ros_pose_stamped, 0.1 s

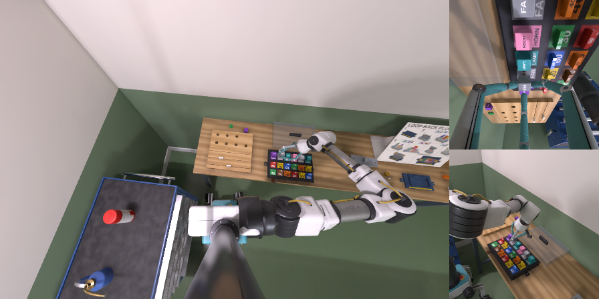R 397 -388 83, 6 47 -88, -79 56 25, 26, tips 0 -20 199, 19 12 199, -14 8 198. Base. Camera 31 -13 1112, 36 0 -93, -1 -100 -1
pose: {position: {x: 0.3970, y: -0.3876, z: 0.0827}, orientation: {x: -0.424, y: 0.872, z: 0.207, w: 0.134}}
gripper: {position: 0.0261}
thumb: {thumb_x: 0.0000, thumb_y: -0.0204, thumb_z: 0.1992}
index: {index_x: 0.0186, index_y: 0.0116, index_z: 0.1995}
middle: {middle_x: -0.0139, middle_y: 0.0079, middle_z: 0.1978}
base: {forward: 0.0000, left: 0.0000, turn_left: 0.000}

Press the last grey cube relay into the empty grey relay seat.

pose: {position: {x: 0.3982, y: -0.3884, z: 0.0766}, orientation: {x: -0.419, y: 0.871, z: 0.215, w: 0.138}}
gripper: {position: 0.0112}
thumb: {thumb_x: 0.0000, thumb_y: -0.0165, thumb_z: 0.1982}
index: {index_x: 0.0143, index_y: 0.0066, index_z: 0.1977}
middle: {middle_x: -0.0139, middle_y: 0.0079, middle_z: 0.1980}
